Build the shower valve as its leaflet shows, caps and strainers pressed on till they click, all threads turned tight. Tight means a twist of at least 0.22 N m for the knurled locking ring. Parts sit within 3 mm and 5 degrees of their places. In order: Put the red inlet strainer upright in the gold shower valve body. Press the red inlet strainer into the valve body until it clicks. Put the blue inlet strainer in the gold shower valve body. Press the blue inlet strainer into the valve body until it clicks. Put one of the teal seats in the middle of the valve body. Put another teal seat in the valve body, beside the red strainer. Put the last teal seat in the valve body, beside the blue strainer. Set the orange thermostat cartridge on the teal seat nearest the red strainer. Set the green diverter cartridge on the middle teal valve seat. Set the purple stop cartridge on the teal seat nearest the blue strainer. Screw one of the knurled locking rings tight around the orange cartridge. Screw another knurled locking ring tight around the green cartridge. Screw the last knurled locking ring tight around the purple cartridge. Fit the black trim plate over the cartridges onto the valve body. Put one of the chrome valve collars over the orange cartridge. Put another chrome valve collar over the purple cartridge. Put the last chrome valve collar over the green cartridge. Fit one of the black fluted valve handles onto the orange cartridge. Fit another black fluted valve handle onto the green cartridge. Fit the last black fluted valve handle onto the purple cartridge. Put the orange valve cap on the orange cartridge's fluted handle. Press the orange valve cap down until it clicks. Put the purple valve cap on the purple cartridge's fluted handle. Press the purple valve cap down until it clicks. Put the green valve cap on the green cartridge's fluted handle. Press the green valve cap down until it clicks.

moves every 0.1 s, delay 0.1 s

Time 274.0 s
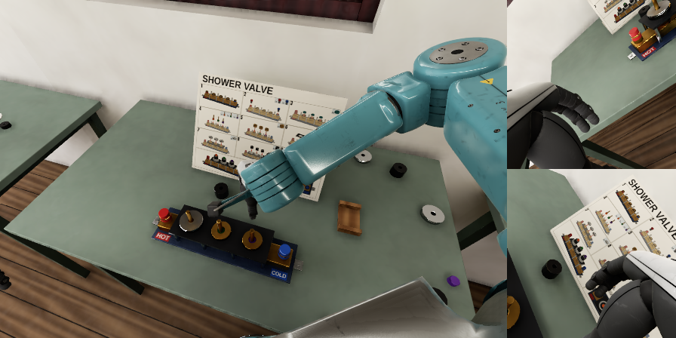C550 R506614328499600500490500599070t515504625i524589625m506590625e574543326 L386615273500600500487500401056t515489624i524418626m506417625e374533187 E481550

R554508504500518500500e539503488
R554509504499518500500e540502485
R554509505500518499500
R554509505500518499500
R553510504500518500500
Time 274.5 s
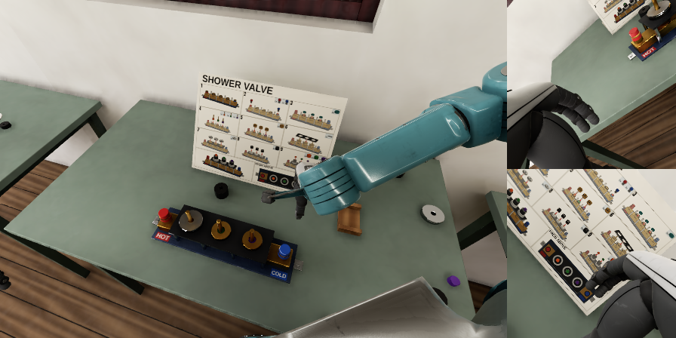C550 R535619330499600500523500597070t515504625i524589625m506590625e597545317 L386615273500600500487500401056t515489624i524418626m506417625e374533187 E481550

R553510504500518500500e537498475
R554509504500518499500
R554508505500518499500
R554509505500518500500
R554509504500518500500
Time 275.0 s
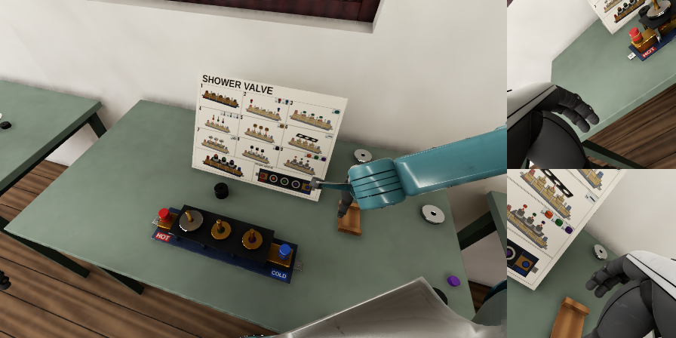C550 R564624332499600500554500584070t515504625i524589625m506590625e616544301 L386615273500600500487500401056t515489624i524418626m506417625e374533187 E481550

R554509504500518499500
R553509504500518499500
R553509505500518500500
R554509505500518500500
R554510504500517500500
